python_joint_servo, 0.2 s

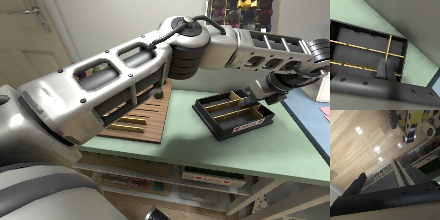R joints 133 105 -105 141 -75 115 -139, 221 -360 93, 0 0 -100, 0 100 0, 110. L joints 100 -10 -107 49 -94 91 109, 569 -3 46, 26 33 -91, 79 -62 0, 2. Torso joints 227. Base. Head 32 42. Camera 111 44 346, 62 39 -68, 53 -85 0
right.servo_j([2.325, 1.831, -1.839, 2.459, -1.310, 2.002, -2.431])
right.gripper.move(0.110)
left.servo_j([1.741, -0.167, -1.865, 0.851, -1.646, 1.582, 1.900])
left.gripper.move(0.002)
torso.move(0.227)
base.move(0.000, 0.000, 0.000)
head.move(0.561, 0.741)

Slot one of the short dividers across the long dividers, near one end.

left.servo_j([1.732, -0.166, -1.870, 0.853, -1.651, 1.573, 1.905])
left.gripper.move(0.000)
